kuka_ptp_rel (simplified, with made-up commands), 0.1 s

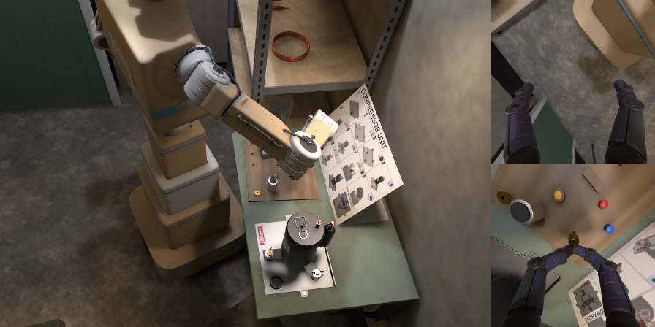R joints 52 56 -80 93 -69 -21 106, 309 -392 880, -2 -1 -100, 96 26 -2, 0, tips 0 -6 145, 0 8 146. L joints -31 12 -5 66 -4 -30 59, 40 355 642, 7 6 -100, -69 -72 -9, 126, tips 0 74 146, 0 -73 147. Torso joints 660. Base. Camera -283 -980 2181, 29 46 -84, 88 -48 4

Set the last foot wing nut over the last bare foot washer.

R: PTP_REL {A1 -0.83, A2 1.78, A3 1.19, A4 -0.62, A5 -0.70, A6 0.99, A7 5.51}
